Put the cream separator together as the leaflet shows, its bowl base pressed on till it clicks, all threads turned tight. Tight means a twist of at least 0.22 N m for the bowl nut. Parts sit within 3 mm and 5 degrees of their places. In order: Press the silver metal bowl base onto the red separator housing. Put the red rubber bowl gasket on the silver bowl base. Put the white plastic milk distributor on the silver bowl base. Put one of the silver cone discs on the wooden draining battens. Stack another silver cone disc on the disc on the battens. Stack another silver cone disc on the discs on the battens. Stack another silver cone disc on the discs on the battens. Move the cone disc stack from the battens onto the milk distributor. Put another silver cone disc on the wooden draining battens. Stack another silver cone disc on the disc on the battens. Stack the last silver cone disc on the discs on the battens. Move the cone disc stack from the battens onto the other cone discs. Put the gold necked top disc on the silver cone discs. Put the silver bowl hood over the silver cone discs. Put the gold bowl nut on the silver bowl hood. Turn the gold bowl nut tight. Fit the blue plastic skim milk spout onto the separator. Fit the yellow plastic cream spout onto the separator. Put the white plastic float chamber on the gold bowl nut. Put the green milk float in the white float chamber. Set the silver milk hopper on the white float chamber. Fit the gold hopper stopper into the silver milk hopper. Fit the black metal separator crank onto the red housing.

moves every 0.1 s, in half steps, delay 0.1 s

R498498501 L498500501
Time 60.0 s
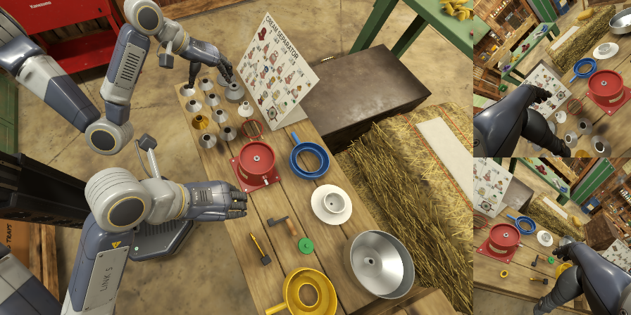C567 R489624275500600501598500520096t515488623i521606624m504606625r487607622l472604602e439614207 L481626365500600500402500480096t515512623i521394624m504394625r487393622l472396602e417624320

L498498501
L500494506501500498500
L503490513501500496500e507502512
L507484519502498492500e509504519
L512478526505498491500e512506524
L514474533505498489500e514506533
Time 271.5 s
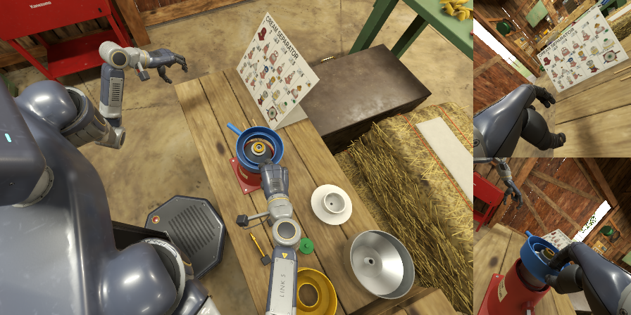C567 R523664308494584554496446584000t515540624i524554625m506555626r490543556l478542551e519615185 L441663410521597516423526442060t515491624i523416626m507416625r490460566l479461559e379679350

R498528499
R498528499
R497526497
R498524499
R498522499
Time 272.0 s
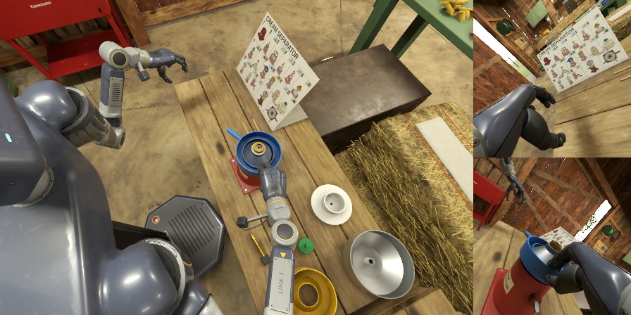C567 R523672308494584554496445584000t515540624i524554625m506555626r490543556l478542551e518622185 L441663410521597516423526442060t515491624i523416626m507416625r490460566l479461559e379679350

R497512500
hold
R498498499
hold
hold
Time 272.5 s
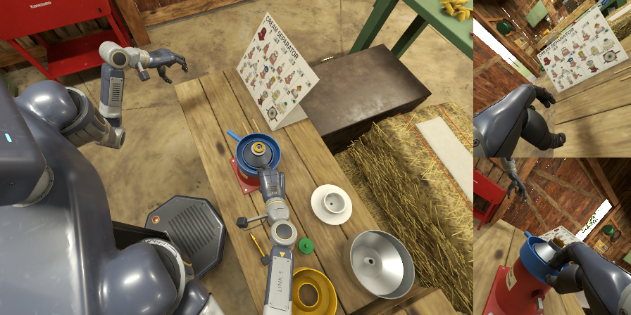C567 R523675308494584554496446584000t515540624i524554625m506555626r490543556l478542551e518624186 L441663410521597516423526442060t515491624i523416626m507416625r490460566l479461559e379679350

hold
R498500499500500500500t502507498i499496499m500495498
Rt501500500i500499500m500499500
R498498499t500498500i500501500m500501500
Rt500497500i500502500m500503500
Rt500497499i500504499m500504499
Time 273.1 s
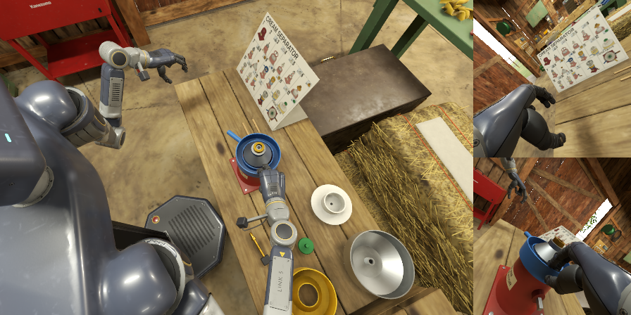C567 R523675308494584554496446584002t515538625i524556626m506556626r490543556l478542551e518624186 L441663410521597516423526442060t515491624i523416626m507416625r490460566l479461559e379679350

Rt500495500i500506500m500506500r500499502l500499501
Ri500504500m500504500r500497503l501497503
Rr500498506l500499504
Rm500500499r500499504l501498504
Rl501499506
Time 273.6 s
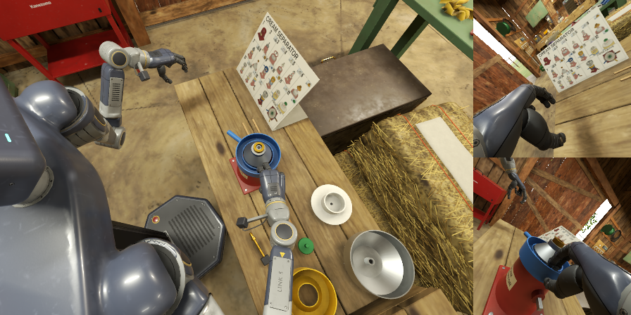C567 R523675308494584554496446584013t514533624i524561626m506562626r490540559l478540553e518624186 L441663410521597516423526442060t515491624i523416626m507416625r490460566l479461559e379679350

Rr500500502e496512499
Rr500500502e490524497
Rr500500502e485534496
Rr500500502e484536494
Rr500500502e483538496
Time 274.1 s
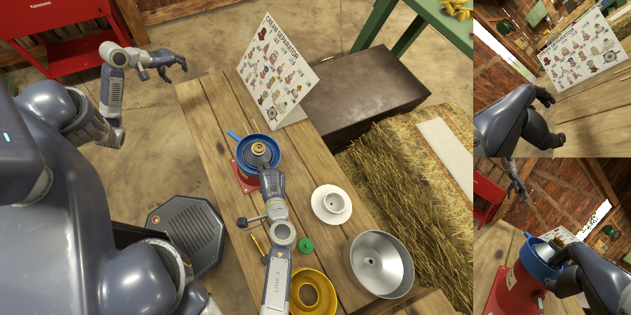C567 R523675308494584554496446584014t515533624i524561626m506561625r490540563l479539559e516629185 L441663410521597516423526442060t515491624i523416626m507416625r490460566l479461559e379679350

Rr500500502e480542499
Re476548498
Re475552502
Re472556505
R497498500e468560510
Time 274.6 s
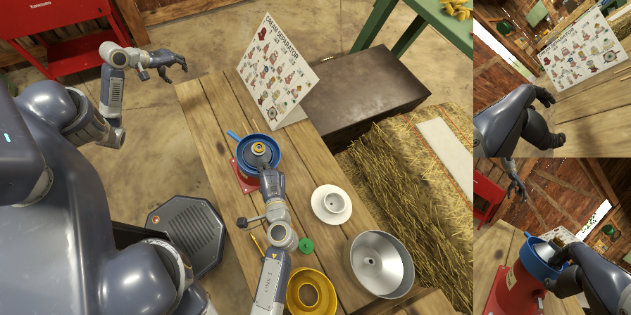C567 R523675308494584554496445584014t515533624i524561626m506561625r490540566l479539559e510641184 L441663410521597516423526442060t515491624i523416626m507416625r490460566l479461559e379679350

Re464564517
Re461566522
Re458568528
Re457568535
Re457566542
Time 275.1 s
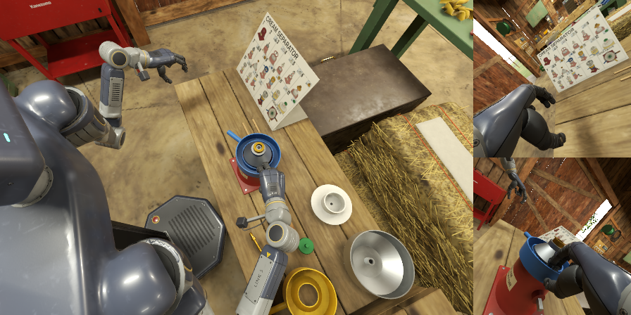C567 R523675308494584554496445584014t515533624i524561626m506561625r490540566l479539559e499659189 L441663410521597516423526442060t515491624i523416626m507416625r490460566l479461559e379679350

Re457562547
R500498500e458556553
Re459552557
Re461546561
Re463542563
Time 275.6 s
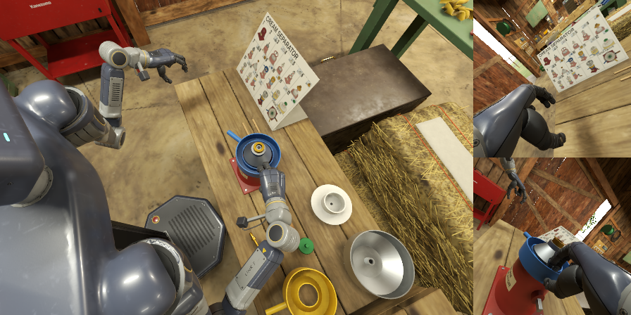C567 R523675308494584554496445584014t515533624i524561626m506561625r490540566l479539559e487676203 L441663410521597516423526442060t515491624i523416626m507416625r490460566l479461559e379679350

Re467534564
Re471528559
R498498499e475520555
Re480516548
Re485512542
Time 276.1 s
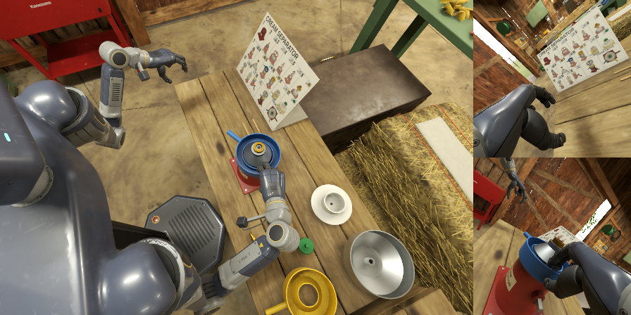C567 R523675308494584554496445584014t515533624i524561626m506561625r490540566l479539559e477685220 L441663410521597516423526442060t515491624i523416626m507416625r490460566l479461559e379679350

Re487508537
Re488506532
R498498499e492504525
R498484499e507500511
R500466497
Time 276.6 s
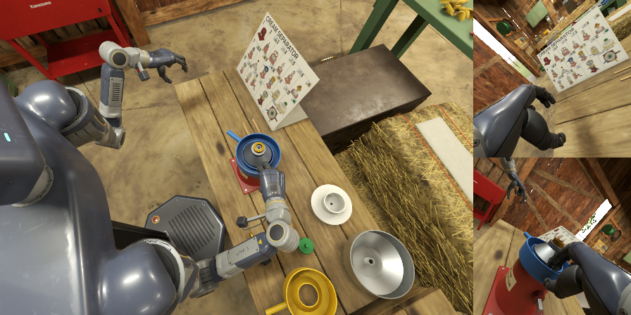C567 R522675308494584554496446584014t515533624i524561626m506561625r490540566l479539559e473688229 L441663410521597516423526442060t515491624i523416626m507416625r490460566l479461559e379679350

R506450490
R514442478500504500500
R522458461496516502500
R530482449492528504500
R538494440489534504500
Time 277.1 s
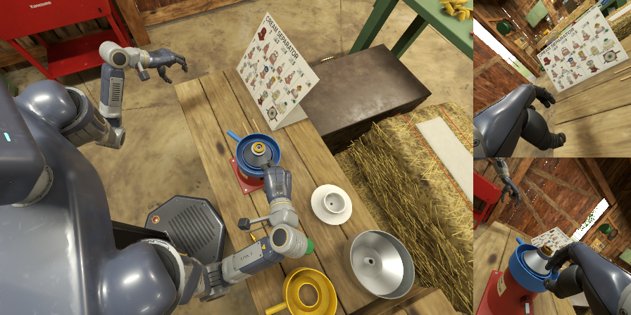C567 R526663304496585553501447585014t515533624i524561626m506562625r490540566l479539559e482686227 L441663410521597516423526442060t515491624i523416626m507416625r490460566l479461559e379679350

R543498434489536504500
R547500430489536504500
R545500428489534504500
R545498428489534504500
R545498431487534502500
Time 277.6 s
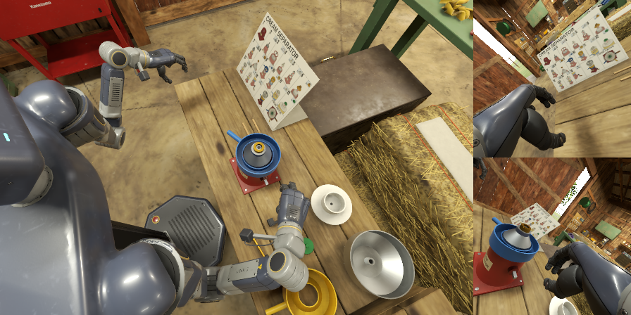C567 R538663285509590543532456584014t515533624i524561626m506562625r490540566l479539559e480686225 L441663410521597516423526442060t515491624i523416626m507416625r490460566l479461559e379679350

R545498431487534502500
R545500431489536504500
R547500430489536504500
R545498431489534504500
R543498434489532504500
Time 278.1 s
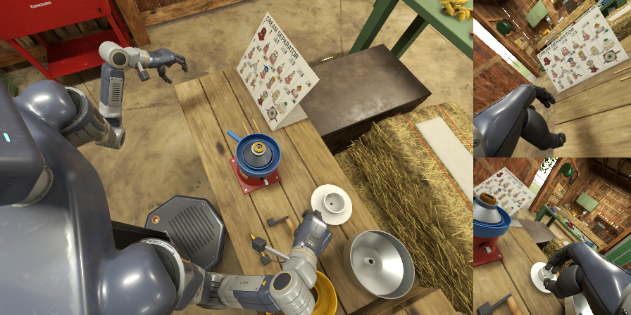C567 R551663266518594529560467573014t515533624i524561626m506562625r490540566l479539559e484684221 L441663410521597516423526442060t515491624i523416626m507416625r490460566l479461559e379679350

R539498441490528502500
R529498456492522501500
R516498472494516500500
R507500485
hold
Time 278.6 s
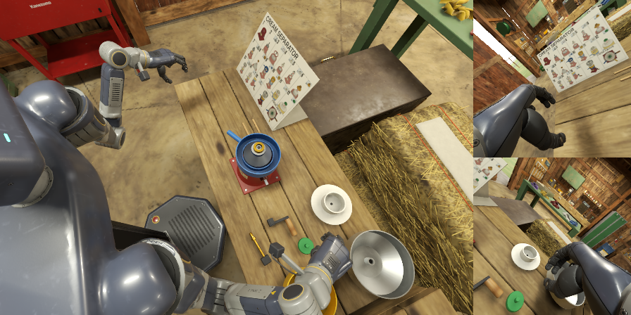C567 R561663251521596516577474559014t515533624i524561626m506562625r490540566l479539559e488682218 L441663410521597516423526442060t515491624i523416626m507416625r490460566l479461559e379679350

hold
hold
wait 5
R499498502
R499496507504496498500
R501492514507494495500
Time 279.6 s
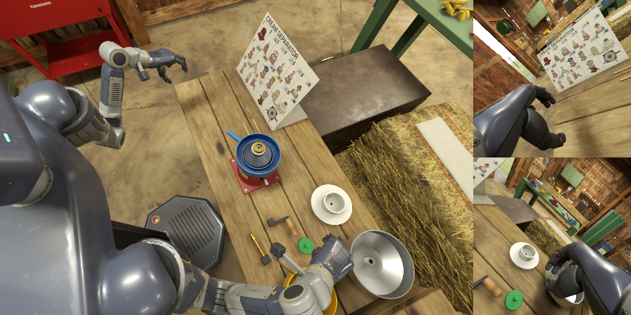C567 R561663251521596516577473559014t515533624i524561626m506562625r490540566l479539559e488682218 L441663410521597516423526442060t515491624i523416626m507416625r490460566l479461559e379679350

R502488520509492492500
R502482525513488490500e496502499
R503478531518486489500e495500496
R504474535520486486500e496502499
R502468538523484485500e495502503
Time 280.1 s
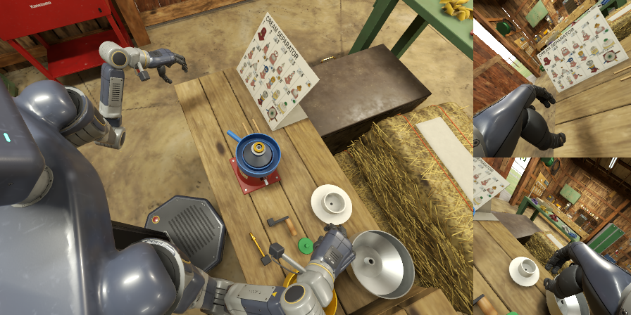C567 R563658259527591530567460562014t515533624i524561626m506562625r490540566l479539559e487682218 L441663410521597516423526442060t515491624i523416626m507416625r490460566l479461559e379679350

R500460540527484484500e495502503
R502452541533486483500e492502504
R502446538537486481500e492504504
R500436531541486480500e492504504
R499430526545490481500e490504505
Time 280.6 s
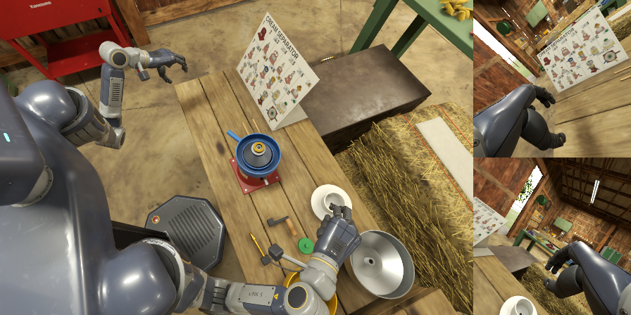C567 R564645271534573559550433555014t515533624i524561626m506562625r490540566l479539559e486683218 L441663410521597516423526442060t515491624i523416626m507416625r490460566l479461559e379679350

R501426517548494483500e489504507
R505422504553496484500e489504507
R509418489557500488500e489504507
R516420475560504491500e489506507
R523428457564508496500e489506507
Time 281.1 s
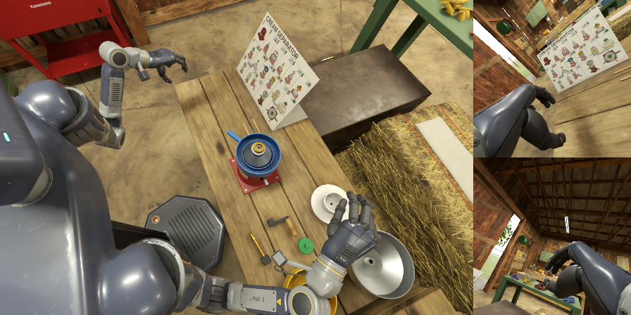C567 R566621274539531587537408516014t515533624i524561626m506562625r490540566l479539559e484684219 L441663410521597516423526442060t515491624i523416626m507416625r490460566l479461559e379679350

R531438442564512502500e486506507
R538448430564516508500e488504508
R545462423563520512500e489504509
R552480423561524518500e494504510
R554496436555526525500e498504514
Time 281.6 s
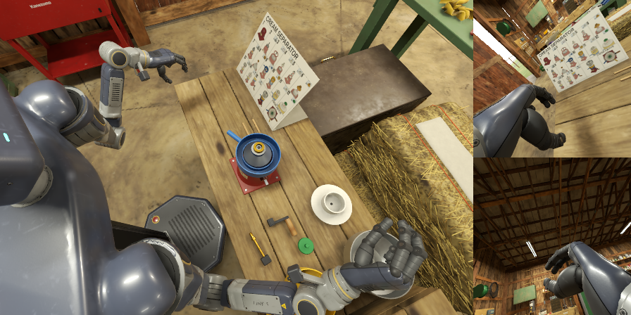C567 R577606256553481583539419457014t515533624i524561626m506562625r490540566l479539559e481685221 L441663410521597516423526442060t515491624i523416626m507416625r490460566l479461559e379679350

R551508459542524531500e504504517
R540514487530522533500e509502518
R528512511518518534500e513500519
R511502528506512534500e519498521
R501496543496504533500e529496519
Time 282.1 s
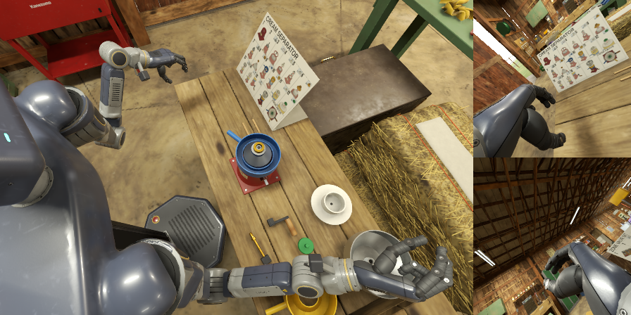C567 R590608250574478564547450428014t515533624i524561626m506562625r490540566l479539559e482685224 L441663410521597516423526442060t515491624i523416626m507416625r490460566l479461559e379679350

R503502552491496535500e539490512
R511522567491482542500e549484507
R518540581490470546500e556480503
R513550593487462546500e558476500
R500552599484456544500e557472498
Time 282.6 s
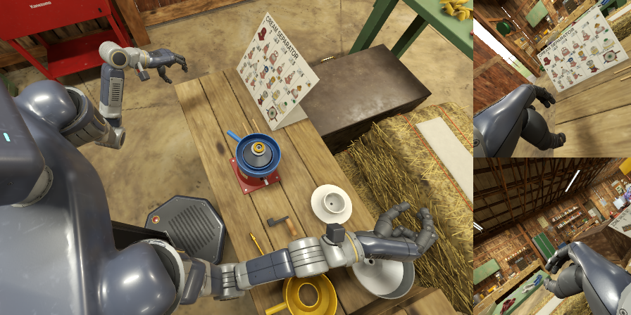C567 R592616269565512575574467441014t515533624i524561626m506562625r490540566l479539559e494682227 L441663410521597516423526442060t515491624i523416626m507416625r490460566l479461559e379679350

R480550598479452540500e554470498
R461544593472448536500e554468498
R448542577460446526500e552464494
R451542542448448508500e545462484
R466540506444456495500
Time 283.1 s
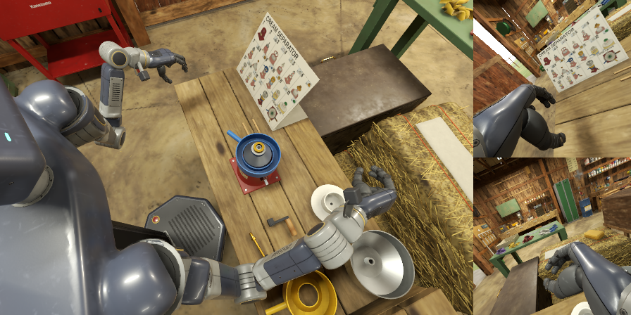C567 R582630295516550585598485491014t515533624i524561626m506562625r490540566l479539559e508674227 L441663410521597516423526442060t515491624i523416626m507416625r490460566l479461559e379679350

R485538477445468485500
R497536461449474480500
R503534453452478480500
R507530451453480481500e511478462
R506528453457482482500e508478462
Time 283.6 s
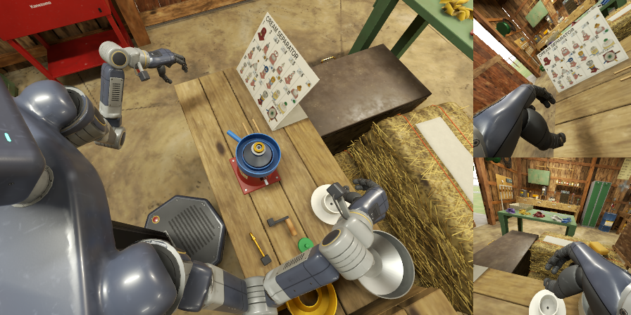C567 R579642286506584554593475528014t515533624i524561626m506562625r490540566l479539559e514667219 L441663410521597516423526442060t515491624i523416626m507416625r490460566l479461559e379679350

R505524451462484486500
R505522454465484489500
R504520459469486490500
R501516462475488492500
R500512469478488495500
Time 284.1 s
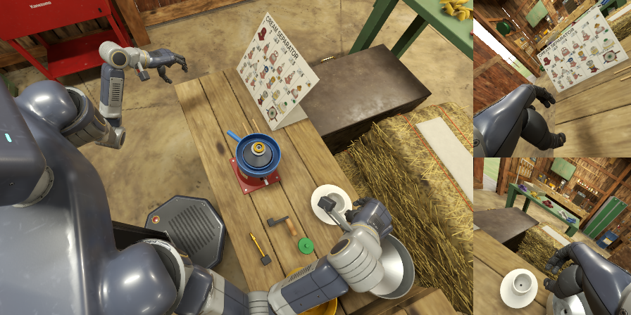C567 R581649273512596524584477550014t515533624i524561626m506562625r490540566l479539559e515663211 L441663410521597516423526442060t515491624i523416626m507416625r490460566l479461559e379679350

R499510473481490494500
R500508479485494496500
R500504484488496498500
R499502489e501490490
R500500494498498499500
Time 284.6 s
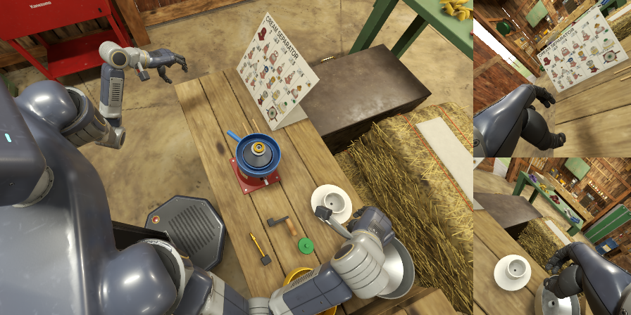C567 R581652266514598511579483559014t515533624i524561626m506562625r490540566l479539559e515661208 L441663410521597516423526442060t515491624i523416626m507416625r490460566l479461559e379679350

R498498499
R497500500
hold
Ri500501500
R496506492497498503500
R495516485495498506500
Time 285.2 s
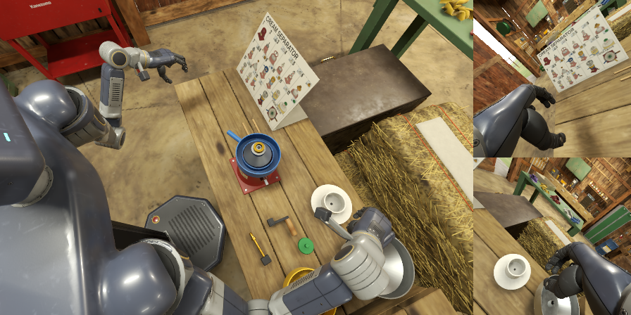C567 R581652266514599510578483560014t515533624i524561625m506562625r490540566l479539559e514660207 L441663410521597516423526442060t515491624i523416626m507416625r490460566l479461559e379679349

R492532472492494509500
R488548458487492512500
R487560447483490517500
R487566441482488519500
R485570440480488520500
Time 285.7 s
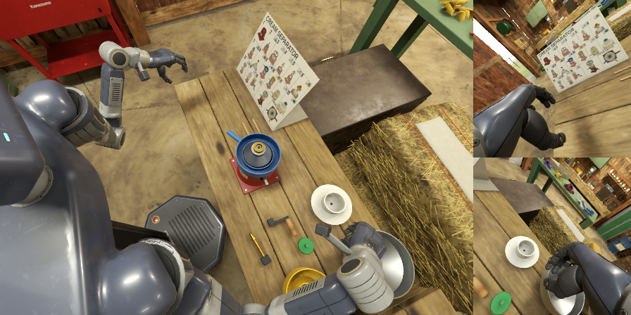C567 R578665255501600499575499566014t515533624i524562626m506562625r490540566l479539559e511662204 L441663410521597516423526442060t515491624i523416626m507416625r490460566l479461559e379679349

R485572440480488520500
R485572440480486520500e487500481
R484570442480486520500
R484564445482488519500
R486558451483490517500
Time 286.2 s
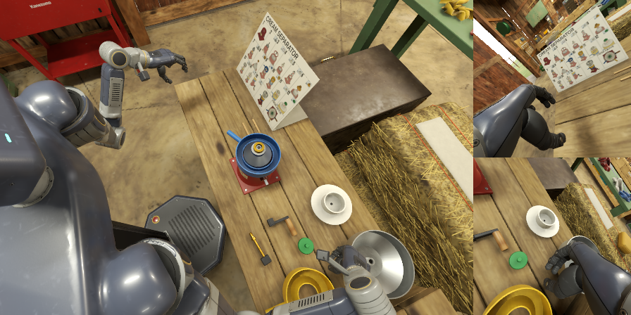C567 R574685238484597480563526573014t515533624i524562626m506562625r490540566l479539559e506663200 L441663410521597516423526442060t515491624i523416626m507416625r490460566l479461559e379679350

R490544463487492512500
R492528475491496508500
R495514488495498503500
R498504496
hold
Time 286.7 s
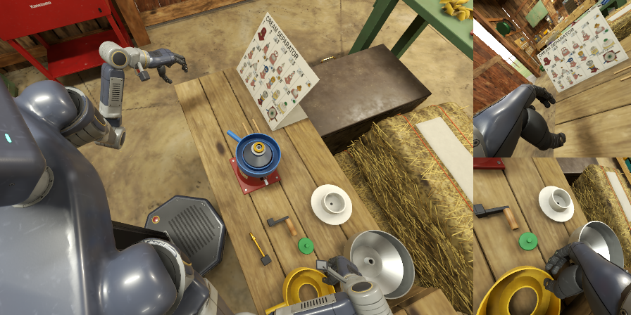C567 R572694230477593470557538573014t515533624i524562626m506562625r490540566l479539559e505664199 L441663410521597516423526442060t515491624i523416626m507416625r490460566l479461559e379679350

hold
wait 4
R498510499
R498524499
R497536500
R497540500
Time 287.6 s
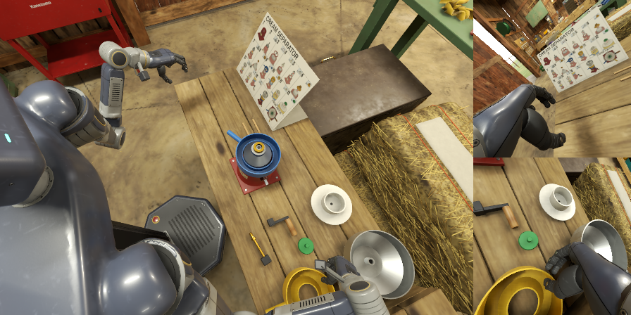C567 R572697231477593470557538573014t515533624i524562626m506562625r490540566l479539559e504665199 L441663410521597516423526442060t515491624i523416626m507416625r490460566l479461559e379679350

R497536500
R498526499
R498514499
hold
hold
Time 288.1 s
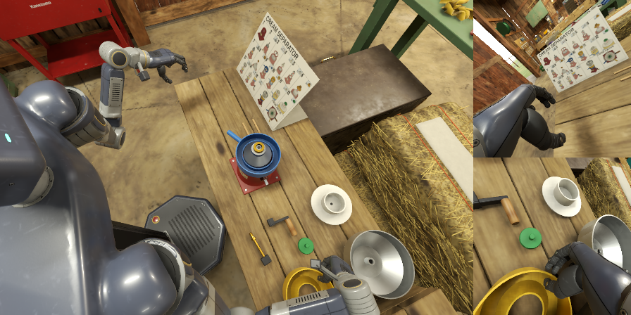C567 R572705231477593470557538573014t515533624i524562626m506562625r490540566l479539559e502668201 L441663410521597516423526442060t515491624i523416626m507416625r490460566l479461559e379679350

Rt500504500i500495500m500496500
Rt500505500
Rt500505500i500494500m500496500
Rt500505500i500494500m500495500
Rt500505500i500494500
Rt500505500i499499499m500495500
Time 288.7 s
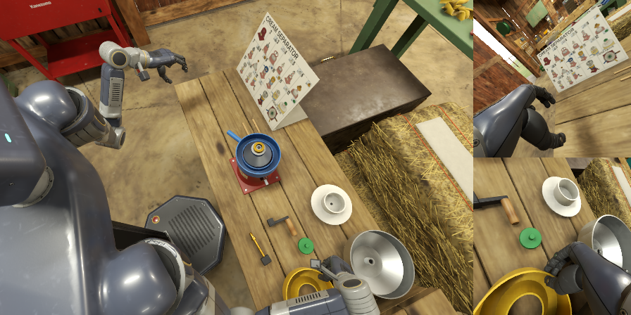C567 R572705231477593470557538573002t515538625i524556626m506556625r490540566l479539559e502668201 L441663410521597516423526442060t515491624i523416626m507416625r490460566l479461559e379679350

Rt500503499i499497499m501500500
Rt501508497i498494498m500498499r500500499
Rt502513495i498491497m500495497r500500497l500500498
Rt502516494i498490496m499493496l501500497
Rr500500497
Rr500500497l501501497
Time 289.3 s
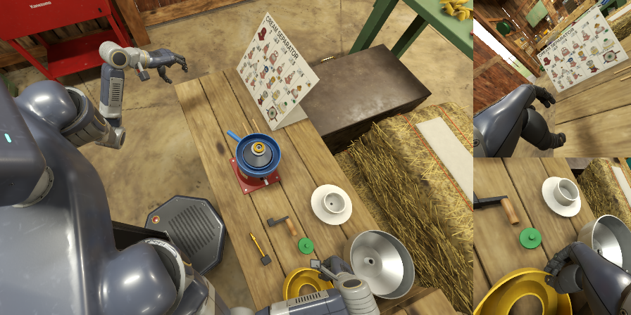C567 R572705231477593471557537573000t515540624i524554626m506554625r490540563l479539558e502668201 L441663410521597516423526442060t515491624i523416626m507416625r490460566l479461559e379679350

hold
Rr500500497l500500498
Rr500501497l500500498
R497494500
R497482503r500501497l500501498e506490492
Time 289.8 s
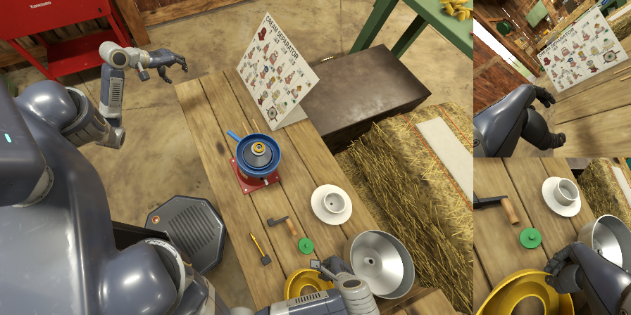C567 R572705231477593471557537573000t515540624i524554626m506554625r490540559l479539554e501668201 L441663410521597516423526442060t515491624i523416626m507416625r490460566l479461559e379679350

R498466506
R490456521500498500500
R482452540500494500500r499501499l500501499
R474450559500492500500
R468450575499492502500
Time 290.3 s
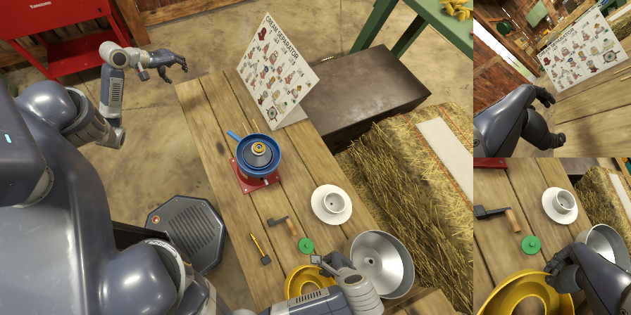C567 R570696235478593470556537574000t515540624i524554626m506554625r490542557l478541552e504666200 L441663410521597516423526442060t515491624i523416626m507416625r490460566l479461559e379679350

R463448584499492502500
R463446587499490502500e536482523
R463446587500490500500e542478525
R463446584500492500500e546468523
R463446584499492502500e555448513
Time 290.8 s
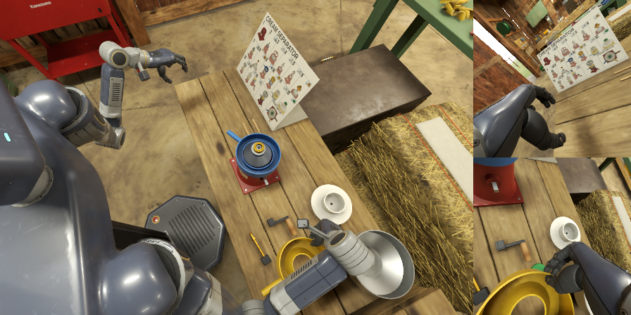C567 R561682258481593468549537579000t515540624i524554626m506554625r490542556l478541551e512662206 L441663410521597516423526442060t515491624i523416626m507416625r490460566l479461559e379679350

R463446587499490502500e563428509
R463446587502490501500e561426521
R462446585502490501500e557426532
R463446584499492502500e551436551
R463446584499492502500e546438560
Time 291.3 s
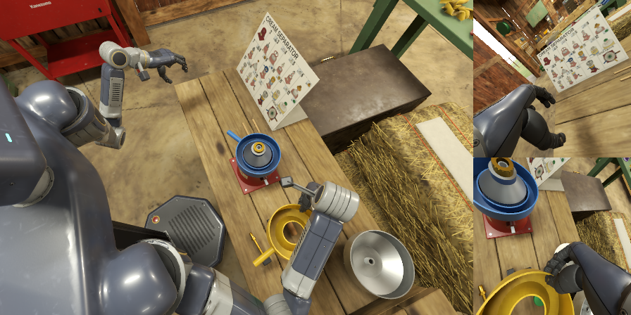C567 R551668282484593467541537583000t515540624i524554626m506554625r490542556l478541551e528645212 L441663410521597516423526442060t515491624i523416626m507416625r490460566l479461559e379679350

R463446587502490501500e541432563
R464446585502490501500e532442574
R463446584500492500500e523454585
R462448585500490500500e516456590
R462452588500490500500e509454589
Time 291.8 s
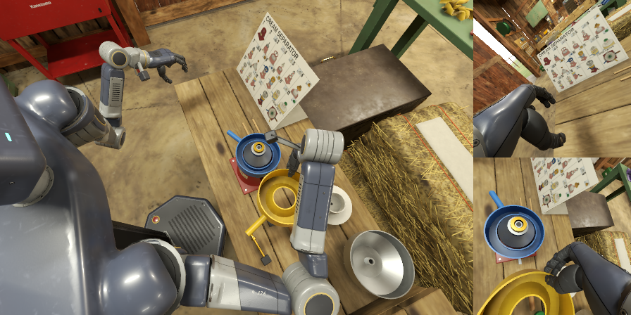C567 R541653306486593465534538586000t515540624i524554626m506554625r490542556l478541551e538629231 L441663410521597516423526442060t515491624i523416626m507416625r490460566l479461559e379679350

R460458590500490500500
R459468591500490500500
R461478593500490500500
R461488593500490500500
R462498585500490500500e473480582
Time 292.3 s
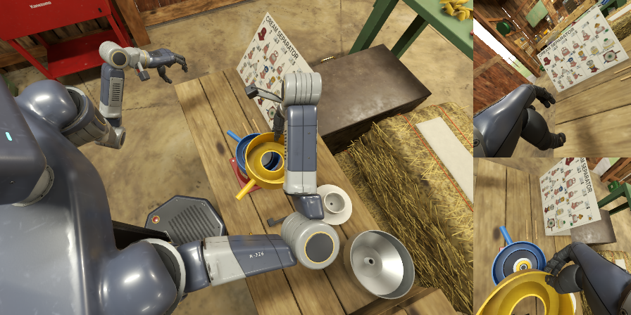C567 R531643332490593464525538589000t515540624i524554626m506554625r490542556l478541551e537618257 L441663410521597516423526442060t515491624i523416626m507416625r490460566l479461559e379679350

R470514566500492500500e476490559
R481530541e484504534
R490544518501498498500
R499550502
R501544496
